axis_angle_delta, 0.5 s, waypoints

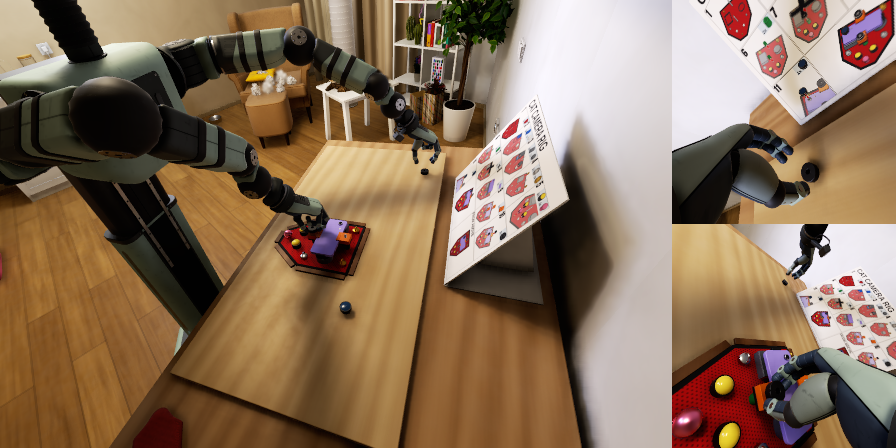R 440 40 70, -1 1 -100, 81 58 -1, 18, tips 12 25 104, 21 55 105, 6 56 105, -8 34 49. L 667 410 64, 0 0 -100, -94 -34 0, 34, tips 12 -16 105, 20 -63 105, 6 -62 106, -8 -34 55. Base. Camera 743 -468 590, -31 68 -66, 94 32 -11

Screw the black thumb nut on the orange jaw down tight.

right position: 0.0 0.1 0.0; rotation: -0.01 -0.01 -1.00 36.3; gripper: 0.4; thumb: 0.1 0.2 0.1; index: 0.0 -0.2 0.0; middle: 0.0 -0.1 0.0; ring: 0.0 0.1 -0.1
left position: 0.0 0.0 0.1; gripper: 3.4; thumb: 0.0 0.0 0.0; index: 0.0 -0.1 0.0; middle: 0.0 0.0 0.0; ring: 0.0 0.0 0.0
base: 0.0 0.0 0.0
